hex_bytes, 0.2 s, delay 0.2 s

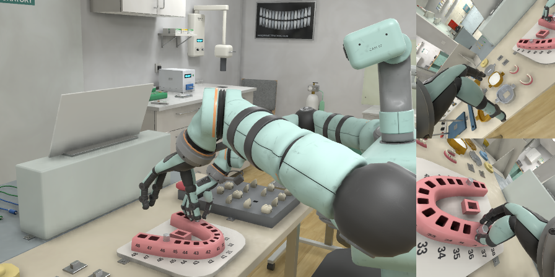R -17 495 1154, -1 100 -1, -98 -1 -20, 23, tips 12 22 104, 20 58 106, 5 58 105. L -55 289 704, 0 100 0, 86 0 -52, 81, tips 13 10 103, 18 -89 104, 3 -90 105. Base. Camera 556, 1 23 97, 100 -2 0

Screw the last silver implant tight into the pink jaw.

8008008007FE8012B1D328008008008007FE8068017EE7FE8047FC800800800800000800800800800800800800800800800800800
